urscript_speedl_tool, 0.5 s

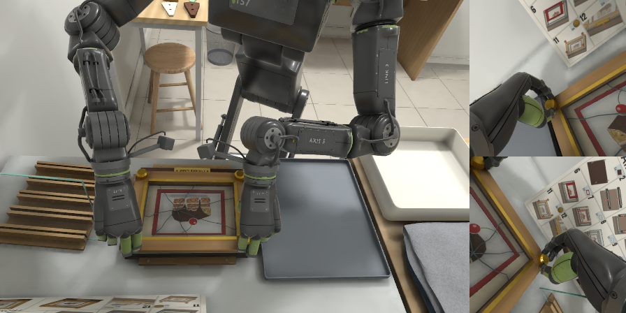R -161 595 294, -15 99 -7, 39 -1 -92, 14, tips 16 33 123, 23 66 126, 5 59 123, -10 43 56, -22 42 51. L 73 595 305, -1 100 0, -4 0 100, 15, tips 15 -32 123, 24 -62 124, 7 -63 124, -10 -42 56, -22 -42 51. Base. Camera 1452, 7 75 66, 100 -9 0

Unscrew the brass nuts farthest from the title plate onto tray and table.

speedl(in_tool([0.002, 0.005, 0.004, 0.11, 0.01, 0.57]), a=5) # right
rq_move(191) # right
set_thumb([-0.001, -0.066, 0.023]) # right
set_index([0.004, 0.049, 0.013]) # right
set_middle([0.000, 0.030, 0.010]) # right
set_ring([0.000, 0.000, 0.000]) # right
set_little([0.000, 0.000, 0.000]) # right
speedl(in_tool([-0.002, -0.002, 0.001, 0.00, 0.01, 0.58]), a=5) # left
rq_move(188) # left
set_thumb([-0.010, 0.072, 0.027]) # left
set_index([0.004, -0.040, 0.011]) # left
set_middle([0.002, -0.040, 0.013]) # left
set_ring([0.000, 0.000, 0.000]) # left
set_little([0.000, 0.000, 0.000]) # left
set_base([0.000, 0.000, 0.000])
